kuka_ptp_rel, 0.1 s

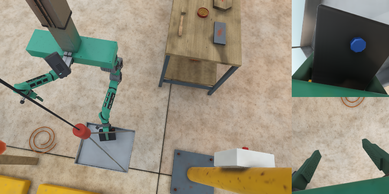R joints 36 -49 77 87 116 152 80, 275 -439 784, 0 0 -100, 0 -100 0, 104. L joints -4 -39 44 83 148 59 100, 475 250 616, 63 16 -76, -74 -20 -65, 70. Torso joints 153. Base. Camera 697 584 2396, -36 -2 -93, -16 99 4

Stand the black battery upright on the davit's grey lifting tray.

R: PTP_REL {A1 0.02, A2 -0.11, A3 -0.03, A4 0.11, A5 0.01, A6 -0.01, A7 -0.01}
L: PTP_REL {A1 0.65, A2 4.03, A3 -0.62, A4 -4.29, A5 1.09, A6 1.63, A7 -1.84}
L: GRIP(60.1)
